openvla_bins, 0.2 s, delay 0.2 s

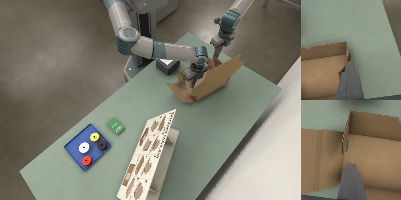R 247 -87 1088, 6 48 88, 86 -47 20, 0. L 399 -268 1112, 5 46 88, 86 -47 20, 0. Base. Camera 1000, -5 -47 -88

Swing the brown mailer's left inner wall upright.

128 128 128 128 128 128 0 121 117 134 128 128 128 0 128 128 128
